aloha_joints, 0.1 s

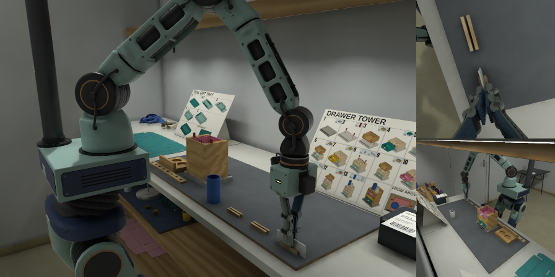R joints 41 45 -10 107 13 29 -149, 342 -357 41, 0 0 -100, 100 -1 0, 2. Torso joints 404. Base. Camera -213 -849 466, 53 81 -24, 83 -55 -1
[0.718, 0.783, -0.166, 1.867, 0.232, 0.510, -2.606, 0.01, 0.404, 0.000, 0.000, 0.000]

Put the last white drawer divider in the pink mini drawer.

[0.717, 0.772, -0.168, 1.870, 0.229, 0.517, -2.604, 0.00, 0.404, 0.000, 0.000, 0.000]
